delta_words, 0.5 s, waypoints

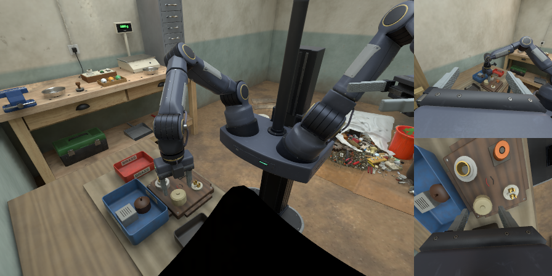R -107 494 485, 0 100 0, 90 0 44, 70. L 324 158 400, -99 7 10, 10 7 99, 110. Base. Camera 591, -1 54 84, 100 2 0

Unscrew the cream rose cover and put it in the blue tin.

R down 41 near 1 tipaway 0 L tipaway 0 B500500500
